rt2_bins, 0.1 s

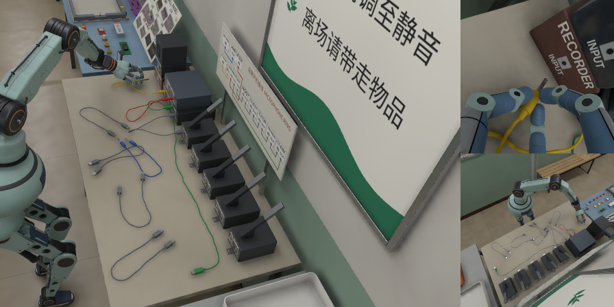R 544 482 38, 81 2 -58, 31 -86 40, 11, tips 0 -14 146, 10 5 145, -13 8 147. Base. Camera 128 -1348 1358, 34 64 -69, 93 -36 13

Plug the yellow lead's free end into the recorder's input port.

0 128 128 128 128 128 128 241 128 128 128 128 128 128 128 128 128 128 128 128
